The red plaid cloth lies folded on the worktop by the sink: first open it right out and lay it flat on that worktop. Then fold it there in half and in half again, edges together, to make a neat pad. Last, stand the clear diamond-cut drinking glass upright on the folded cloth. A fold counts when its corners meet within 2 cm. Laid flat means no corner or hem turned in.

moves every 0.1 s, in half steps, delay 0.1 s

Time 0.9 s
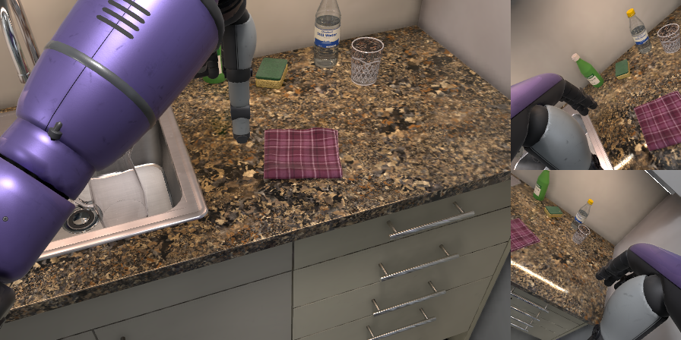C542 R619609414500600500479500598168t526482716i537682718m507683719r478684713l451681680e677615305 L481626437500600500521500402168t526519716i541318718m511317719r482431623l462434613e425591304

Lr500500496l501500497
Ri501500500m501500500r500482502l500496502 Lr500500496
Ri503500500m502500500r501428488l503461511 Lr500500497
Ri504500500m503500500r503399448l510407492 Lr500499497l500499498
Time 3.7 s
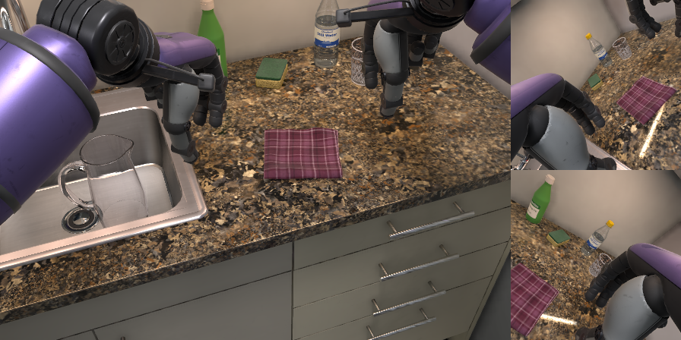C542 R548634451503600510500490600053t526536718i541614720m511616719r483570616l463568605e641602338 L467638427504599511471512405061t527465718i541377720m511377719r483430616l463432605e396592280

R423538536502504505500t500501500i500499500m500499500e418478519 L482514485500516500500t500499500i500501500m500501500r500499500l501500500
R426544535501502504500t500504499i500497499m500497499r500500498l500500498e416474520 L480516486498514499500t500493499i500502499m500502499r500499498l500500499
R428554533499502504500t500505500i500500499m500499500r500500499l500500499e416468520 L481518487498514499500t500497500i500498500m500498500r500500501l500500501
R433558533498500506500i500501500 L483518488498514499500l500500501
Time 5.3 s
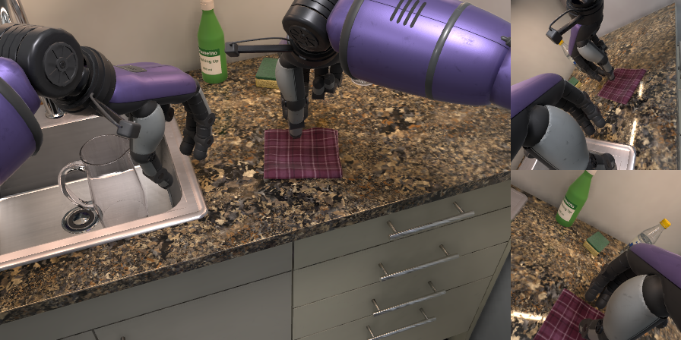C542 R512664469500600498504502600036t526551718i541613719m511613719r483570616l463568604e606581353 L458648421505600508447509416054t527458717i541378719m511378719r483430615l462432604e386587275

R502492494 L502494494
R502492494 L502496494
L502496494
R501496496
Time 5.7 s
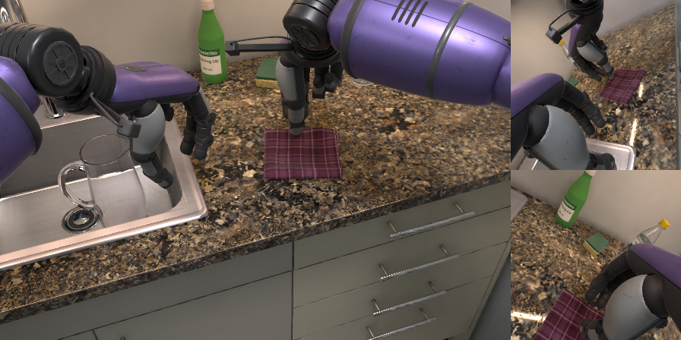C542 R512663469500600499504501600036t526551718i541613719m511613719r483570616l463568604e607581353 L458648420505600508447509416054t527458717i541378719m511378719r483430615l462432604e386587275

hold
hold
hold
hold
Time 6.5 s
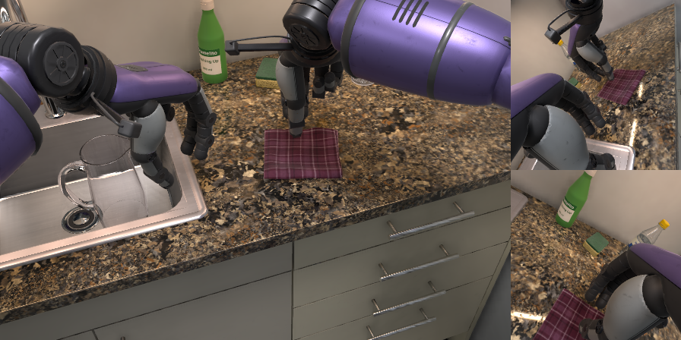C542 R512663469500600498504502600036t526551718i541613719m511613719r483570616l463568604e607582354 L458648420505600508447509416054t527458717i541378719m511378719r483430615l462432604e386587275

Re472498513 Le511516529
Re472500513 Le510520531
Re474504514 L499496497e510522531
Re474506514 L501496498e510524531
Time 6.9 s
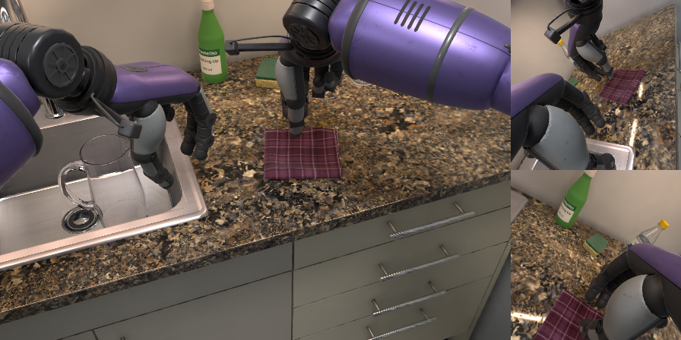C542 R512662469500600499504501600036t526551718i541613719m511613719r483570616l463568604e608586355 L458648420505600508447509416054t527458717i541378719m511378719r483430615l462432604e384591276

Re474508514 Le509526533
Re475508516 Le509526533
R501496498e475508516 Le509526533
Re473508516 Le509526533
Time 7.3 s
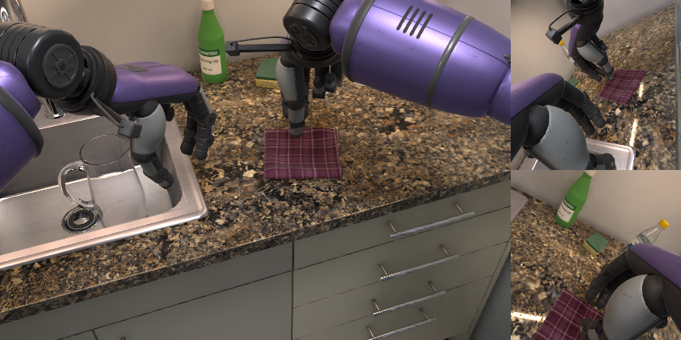C542 R512663469499600499504501600036t526551718i541613719m511613719r483570616l463568604e609593356 L458648420504600508447509416054t527458717i541378719m511378719r483430615l462432604e383597278

Re473508516 Le511526534
Re473508516 Le511526534
Re476508515 Le509526533
Re476510515 Le509526533
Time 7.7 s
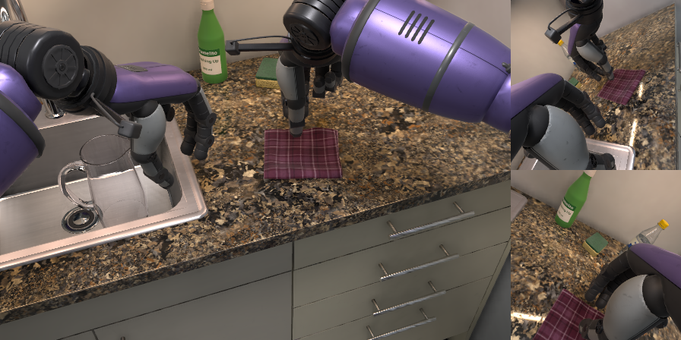C542 R512662469499600499504501600036t526551718i541613719m511613719r483570616l463568604e610599358 L458648420505600508447509416054t527458717i541378719m511378719r483430615l462432604e382602280

Re476510515 Le509526533
Re476510515 Le511526534
Re476510515 Le511526534
Re476510515 Le512526532
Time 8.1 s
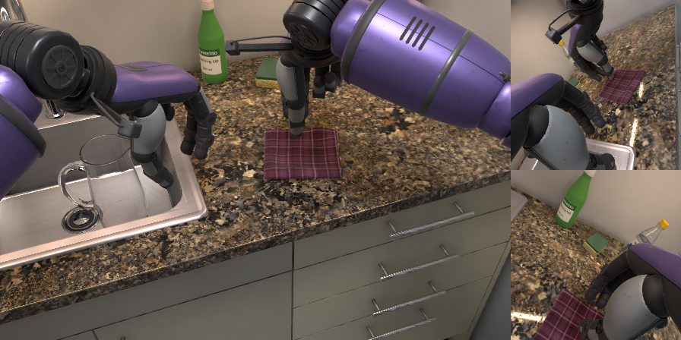C542 R512662469499600499504501600036t526551718i541613719m511613719r483570616l463568604e610606360 L458647420504600508447509416054t527458717i541378719m511378719r483430615l462432604e381608282

Re476508515 Le512526532
Re477508515 Le510524531
Re477508515 Le510526531
R501500498e476506513 L499500497e512522530
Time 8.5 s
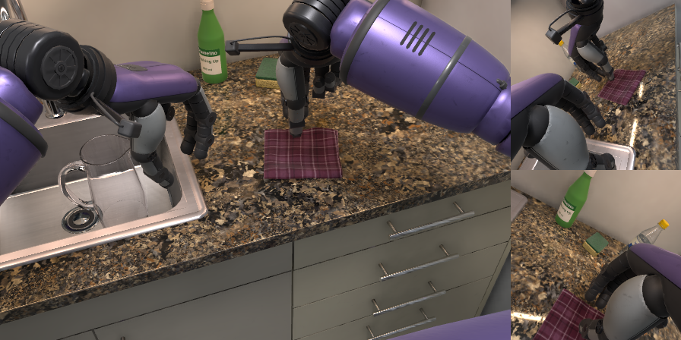C542 R512662469499600499504501600036t526551718i541613719m511613719r483570616l463568604e610611362 L458647420505600508447509416054t527458717i541378719m511378719r483430615l462432604e380613285

Re478500509 Le513516528
Re478494507 L501498498e512510526
Le513508522
hold
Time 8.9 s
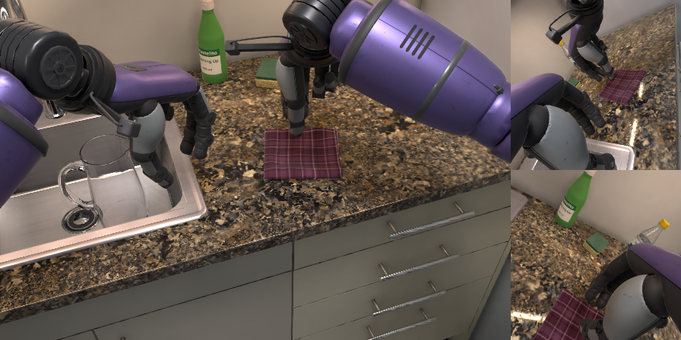C542 R512663469500600498504502600036t526551718i541613719m511613719r483570616l463568604e610615363 L458648420505600508447509416054t527458717i541378719m511378719r483430615l462432604e379617286

hold
hold
R501528496
R504556495
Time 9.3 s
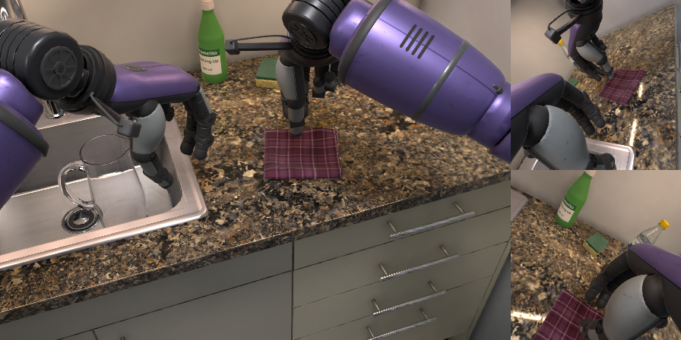C542 R512662469500600498504502600036t526551718i541613719m511613719r483570616l463568604e609615364 L458648420505600508447509416054t527458717i541378719m511378719r483430615l462432604e379617287

R504558495
R501536496
R501520496500500500500
R502518494
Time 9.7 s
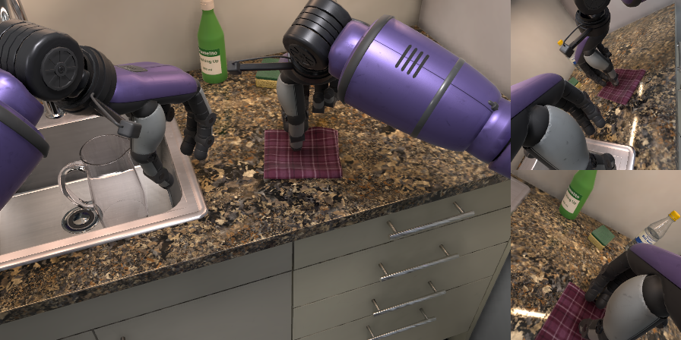C542 R512673469500600498504502600036t526551718i541613719m511613719r483570616l463568604e610619361 L458648420505600508447509416054t527458717i541378719m511378719r483430615l462432604e379617287

R501514496
hold
R501512496i500501501m501500501
hold
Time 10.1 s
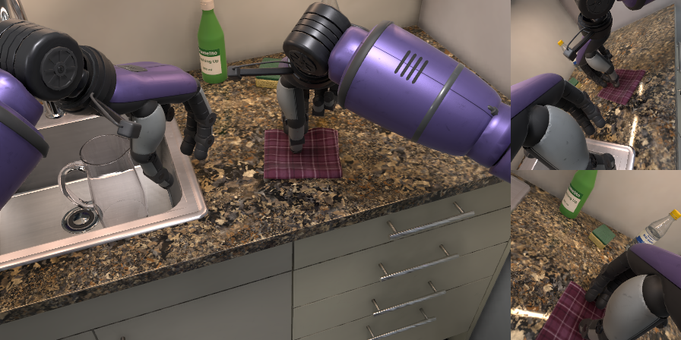C542 R512674469500600499504501600035t526551718i541612719m511613719r483570616l463568604e610620361 L458648420505600508447509416054t527458717i541378719m511378719r483430615l462432604e379617287

Rt500505500i500499501m500497501
Ri500496500m500495500
Rt500505500m500495500
Rt500505500i500496500m500495500
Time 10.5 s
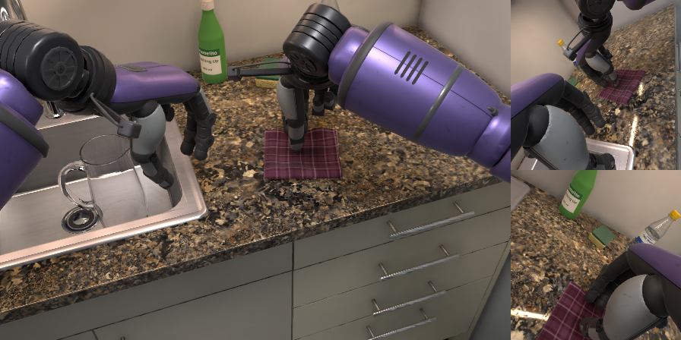C542 R512674469500600499504501600029t527554718i541610719m511609719r483570616l463568604e610620361 L458648420505600508447509416054t527458717i541378719m511378719r483430615l462432604e379617287

Rt500505500i500497501m500496501
Rt500505500i501497501m500495501
Rt500505500i501496500m500495500
Rt499505500i500495500m500494500
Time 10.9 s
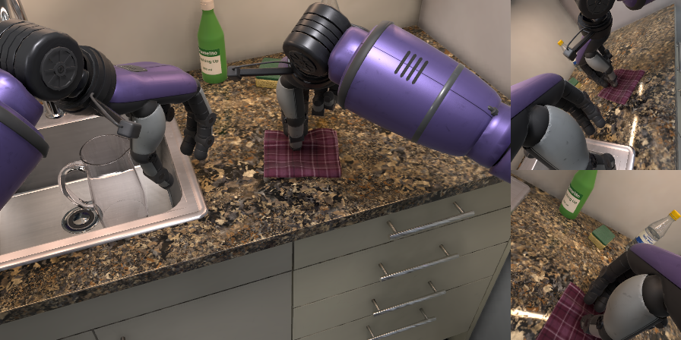C542 R512674469500600499504501600018t527560718i541605720m511604720r483570616l463568604e610620361 L458648420505600508447509416054t527458717i541378719m511378719r483430615l462432604e379617287

Rt499506500i500495500m500494500
Rt500506499i500495500m500495500
Rt500507499i500494499m500494499
Rt500502499i500494500m500499499
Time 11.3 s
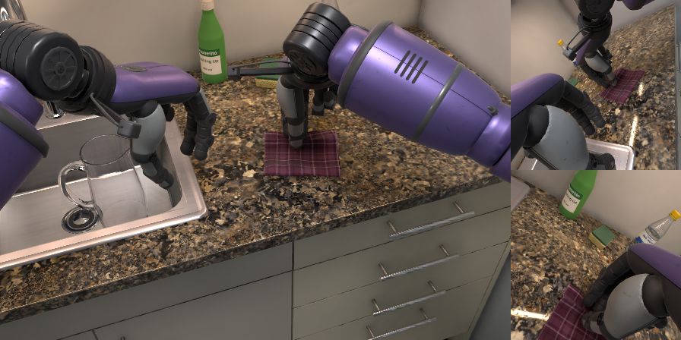C542 R512674469500600499504501600008t526564718i542599720m511598720r483570616l463568604e610620361 L458648420505600508447509416054t527458717i541378719m511378719r483430615l462432604e379617287

Ri500495500
Ri500494500
Rt502508498i499498498m499496499r500500498l501500499
Rt502514496i498496497m499493497r500500495l501501495
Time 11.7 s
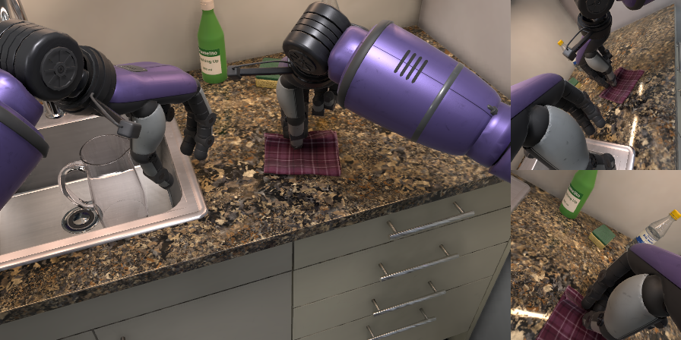C542 R512674469500600499504501600004t525565718i542594720m511597719r483570616l463568604e609620361 L458648420505600508447509416054t527458717i541378719m511378719r483430615l462432604e379617287

Rt503519494i498494496m499491496r500500495
Ri498494498r500500495l501501496
Rr500500495l501501496
Rr500501495l501501496
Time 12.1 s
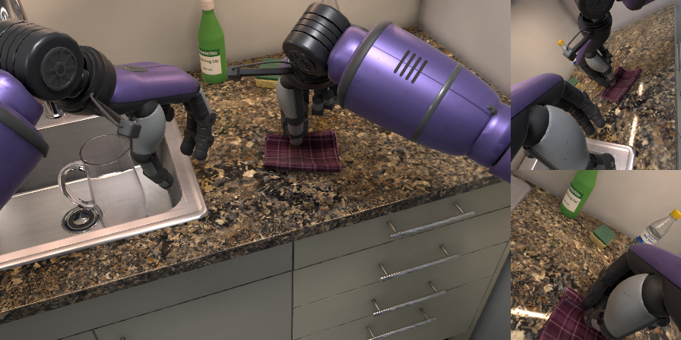C542 R512674469500600498504502600000t526571716i541593718m511595718r483570610l463569599e609620361 L458648420505600508447509416054t527458717i541378719m511378719r483430615l462432604e379617287

Rr500501495l501501496
Rr499501495l500501496
Rr499501495l500501496
Rr499501496l500501496
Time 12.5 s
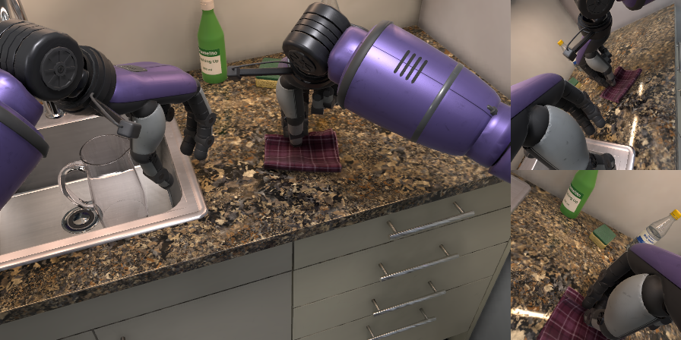C542 R512674469500600498504502600000t526571716i541593719m511595718r483571604l463571594e609620361 L458648420505600508447509416054t527458717i541378719m511378719r483430615l462432604e379617287

Rr500502497l500501497
Rr500502498l500501498
Rr499503498l500501499
hold
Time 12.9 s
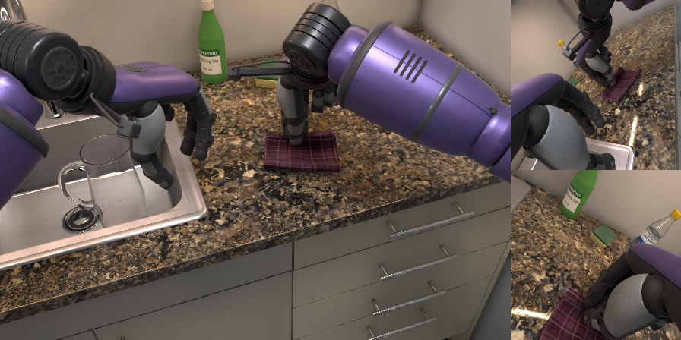C542 R512674469500600498504502600000t526571716i541593719m511595718r483573599l462573590e609620361 L458648420505600508447509416054t527458717i541378719m511378719r483430615l462432604e379617287

Rr499502499
hold
R504506495
R503490492
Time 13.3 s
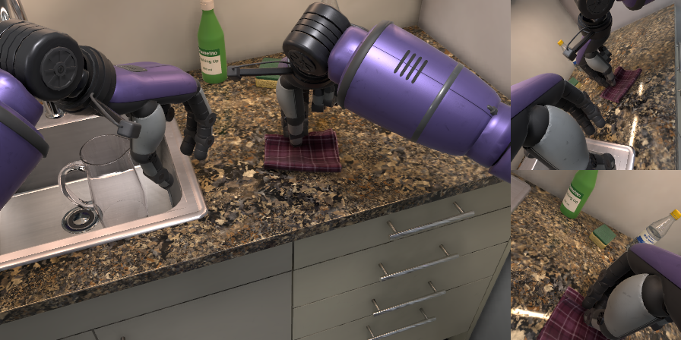C542 R512674469500600498504502600000t526571716i541593719m511595718r482575598l461573589e609620361 L458648420505600508447509416054t527458717i541378719m511378719r483430615l462432604e379617287

R502470490
R501450481504500499500
R500436472509500499500t502513496m500493497
R499434457511500498500e504494506 L501496496500500500500
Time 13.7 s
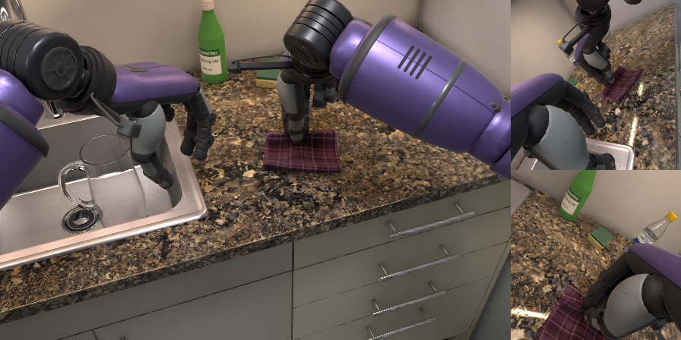C542 R512669467499600500504500600000t526572716i541593719m511594718r482575598l461573589e611620361 L458648420505600508447509416054t527458717i541378719m511378719r483430615l462432604e379617287

R500438453511500498500
R499464468508500496500i499493498
R500488489
hold
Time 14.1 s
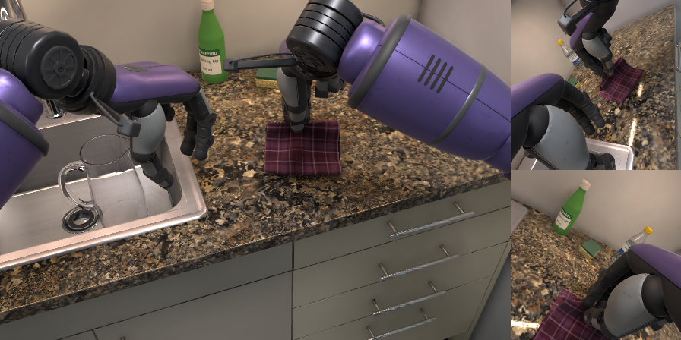C542 R512657460499599511505489599000t526572716i541593719m511595718r482575598l461573589e616623360 L458648420505600507447509416054t527458717i541378719m511378719r483430615l462432604e379617287

Rt502514495m499492497
hold
hold
hold
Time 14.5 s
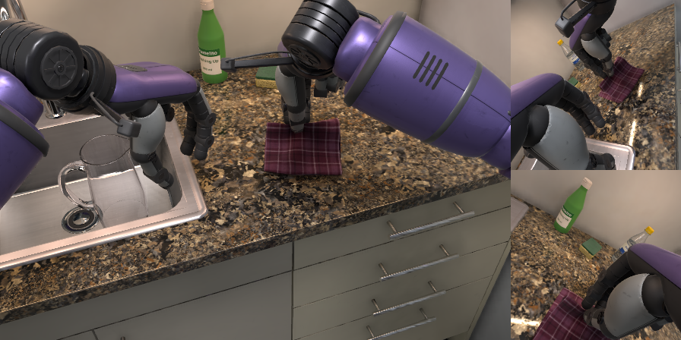C542 R512657460501600509504491600000t526572716i541592719m511594719r482575598l461573589e614622361 L458648420505600508447509416054t527458717i541378719m511378719r483430615l462432604e379618287

R501500496
hold
hold
hold
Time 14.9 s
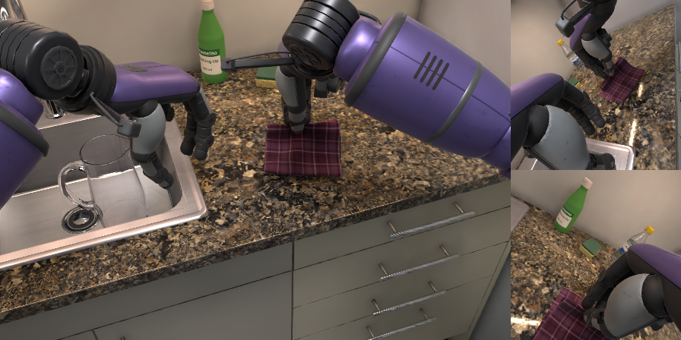C542 R512657460501600509504491600000t526572716i541592719m511594719r482575598l461573589e614622361 L458648420505600508447509416054t527458717i541378719m511378719r483430615l462432604e379618287

hold
R500488466498500499500 L504500501
R498480431 L509502503
R495478413500500500500 L516502502500502500500
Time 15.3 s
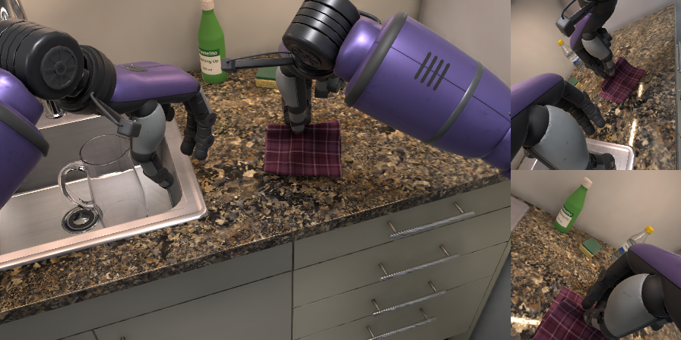C542 R512657458501600508504492600000t526572716i541592719m511594719r482575598l461573589e615622360 L458648420505600508447509416054t527458717i541378719m511378719r483430615l462432604e379618287

R497484414e495514490 L520502503500504500500
R497494416e493512491 L528506506499508502500
R494502417e488512487 L537512505499514502500
R495510415e487516484 L546512502499518502500
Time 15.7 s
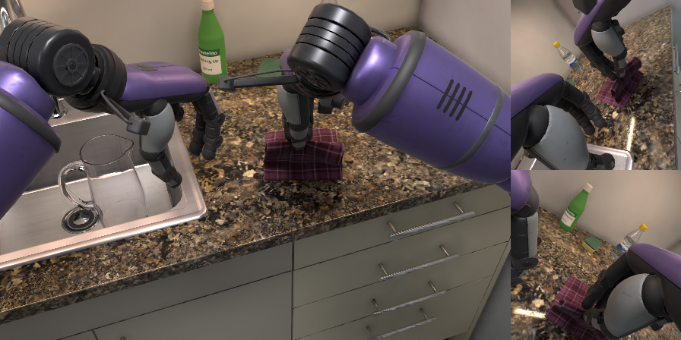C542 R512653440499599510505490599000t526572716i541592719m511594719r482575598l461573589e618629357 L462649422505600506444508418054t527458717i541378719m511378719r483430615l462432604e382618290

R495512415 L551512501499520504500
R495516415 L554512503499522504500
R494518417 L556514503499522502500
R495518415497500497500 L553514500499520502500
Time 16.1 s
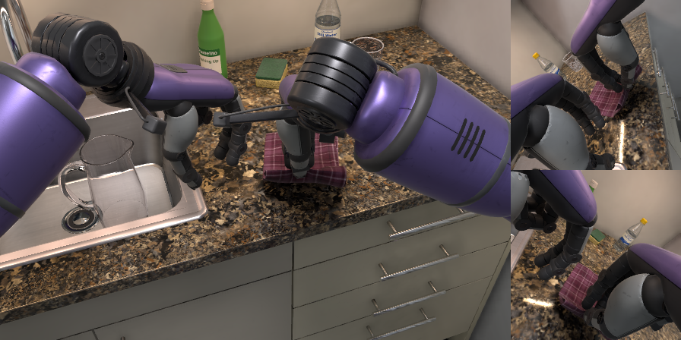C542 R511656423499599510505490599000t526572716i541592719m511594719r482575598l461573589e618635351 L473653423503600504431505427054t527458717i541378719m511378719r483430615l462432604e388617298

R495516413e492518480 L553512500499520502500
R495518413 L552512502499522502500
R496518418497498497500 L554514503499522502500
R495520415 L554516503499520502500
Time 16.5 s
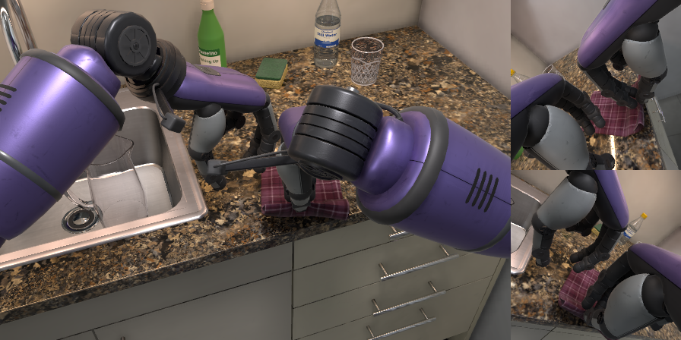C542 R510660405499599511505489599000t526572716i541592719m511594719r482575598l461573589e618641345 L484656423501600501420501440054t527458717i541378719m511378719r483430615l462432604e396616305

R496516418497500497500 L551514501499520502500
R496512430 L542510501499516502500
R495510445e475530457 L534506500500512500500
R496510454e465548426 L528506500500510500500
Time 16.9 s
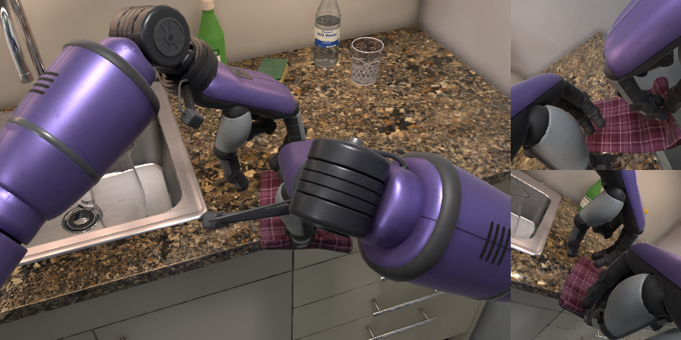C542 R509663389499599512505489599000t526572716i541592719m511594719r482575598l461573589e617647339 L494660424499600499412498453054t527458717i541378719m511378719r483430615l462432604e404615313

R498508459e467544428 L524506498500508500500
R500504472501500498500e482522462 L513500498502504501500
hold
R499500497
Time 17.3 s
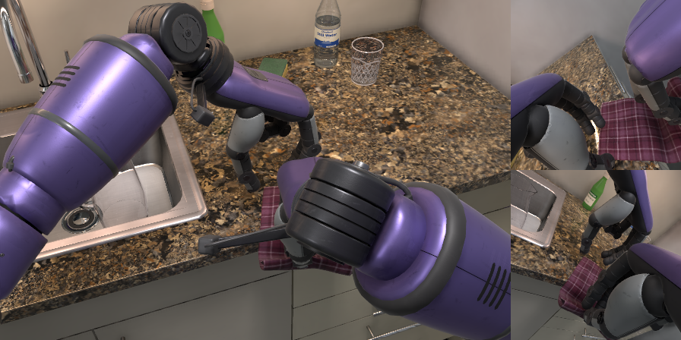C542 R509665381500599510504490599000t526572716i541592719m511594719r482575598l461573589e612655326 L499661424498600498409497459054t527458717i541378719m511378719r483430615l462432604e408615316

hold
L501498496501500498500
hold
R501500498
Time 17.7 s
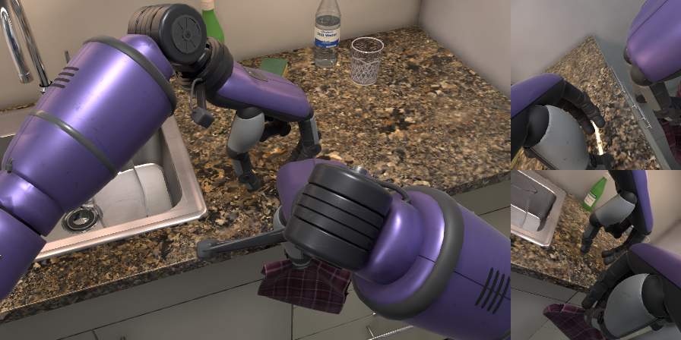C542 R509665381501599510504490599000t526572716i541592719m511594719r482575598l461573589e611655326 L499661424498600499409498459054t527458717i541378719m511378719r483430615l462432604e408615315

R500500500
L501498498
hold
hold
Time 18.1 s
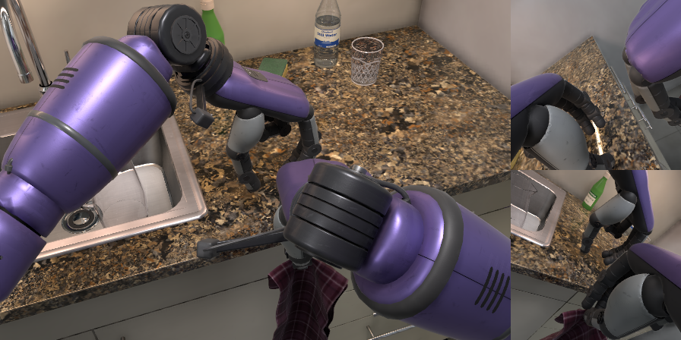C542 R509665382501599510504490599000t526572716i541592719m511594719r482575598l461573589e612655326 L499661424499600499409498459054t527458717i541378719m511378719r483430615l462432604e408615315

hold
hold
hold
hold
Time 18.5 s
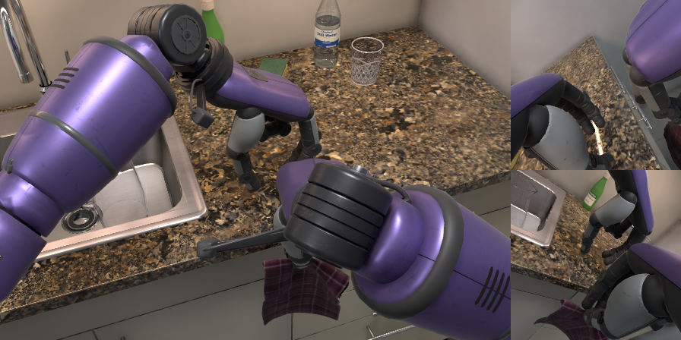C542 R509665382501599510504490599000t526572716i541592719m511594719r482575598l461573589e612655326 L499661424498600499409498459054t527458717i541378719m511378719r483430615l462432604e408615315

hold
hold
hold
hold
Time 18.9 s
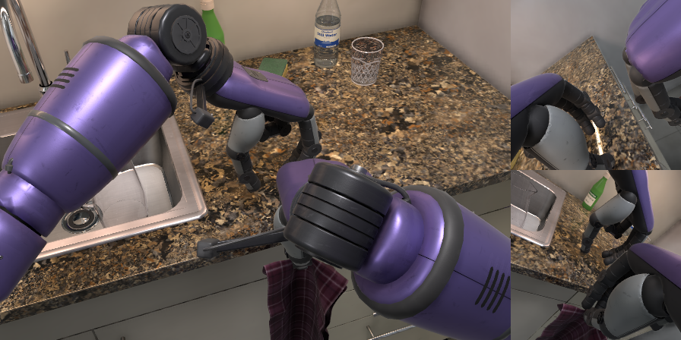C542 R509665382501599510504490599000t526572716i541592719m511594719r482575598l461573589e612655326 L499661424498600499409498459054t527458717i541378719m511378719r483430615l462432604e408615315

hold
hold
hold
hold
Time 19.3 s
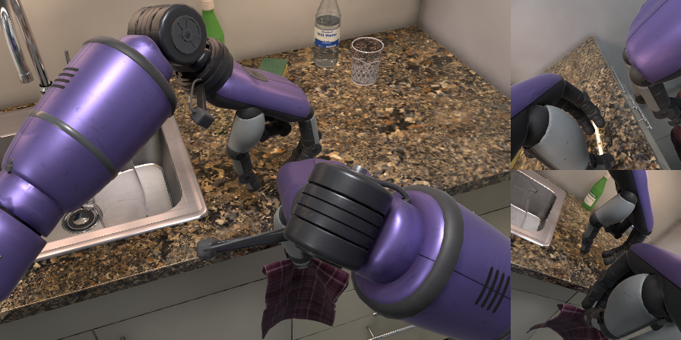C542 R509665382501599510504490599000t526572716i541592719m511594719r482575598l461573589e612655326 L499661424498600499409498459054t527458717i541378719m511378719r483430615l462432604e408615315

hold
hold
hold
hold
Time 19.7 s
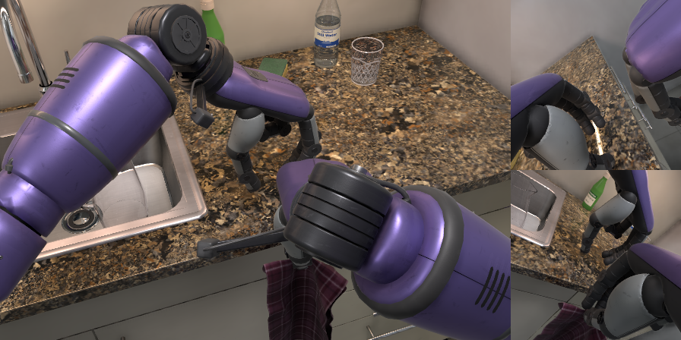C542 R509665382501599510504490599000t526572716i541592719m511594719r482575598l461573589e612655326 L499661424498600499409498459054t527458717i541378719m511378719r483430615l462432604e408615315

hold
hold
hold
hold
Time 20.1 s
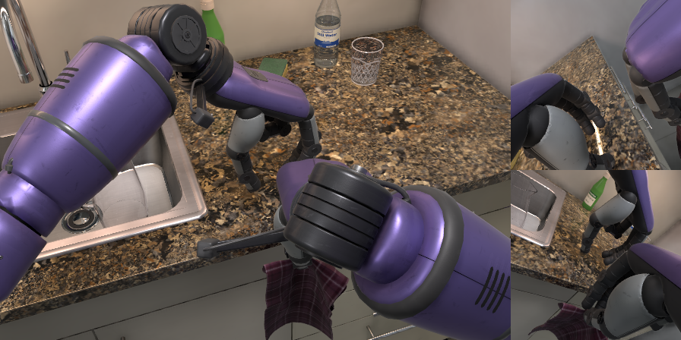C542 R509665382501599510504490599000t526572716i541592719m511594719r482575598l461573589e612655326 L499661424498600499409498459054t527458717i541378719m511378719r483430615l462432604e408615315

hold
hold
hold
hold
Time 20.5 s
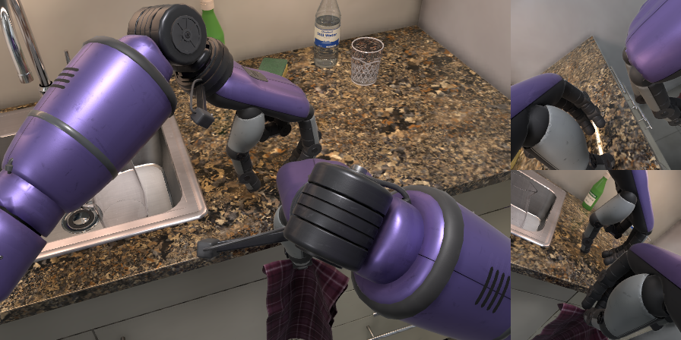C542 R509665382501599510504490599000t526572716i541592719m511594719r482575598l461573589e612655326 L499661424498600499409498459054t527458717i541378719m511378719r483430615l462432604e408615315

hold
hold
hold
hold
